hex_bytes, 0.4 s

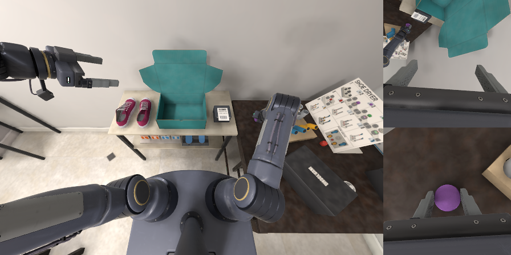R 520 814 573, 27 84 47, 86 0 -50, 49. L -281 263 372, 59 55 59, -63 -15 77, 110. Base. Head 0 59. Camera 847, 0 86 52, 100 0 0

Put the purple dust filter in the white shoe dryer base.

7EE6CC41082D7FF7B8929800800800800800800000800800800800800
